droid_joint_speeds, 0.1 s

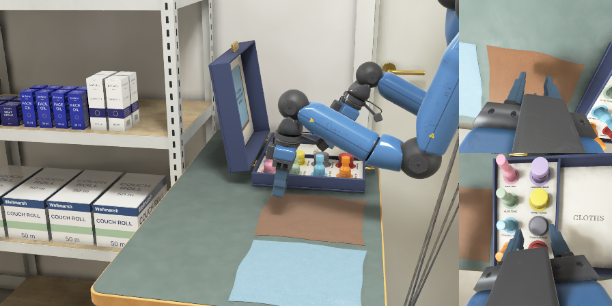R joints -16 -16 136 -2 -90 4, 407 -132 112, 48 10 -87, 20 -98 0, 54. L joints -7 10 106 -2 -108 7, 508 166 73, 14 1 -99, 0 -100 -1, 40. Torso joints 717. Base. Camera 310 1544 661, 22 -92 -33, -97 -23 -2

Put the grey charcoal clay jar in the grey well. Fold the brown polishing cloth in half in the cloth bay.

[-0.29, 0.09, 0.06, -0.27, -0.32, 0.58, 0.43, 0.00, 0.00, 0.00, 0.00, 0.00, 0.00, 0.58, 0.000, 0.000, 0.000, 0.00]
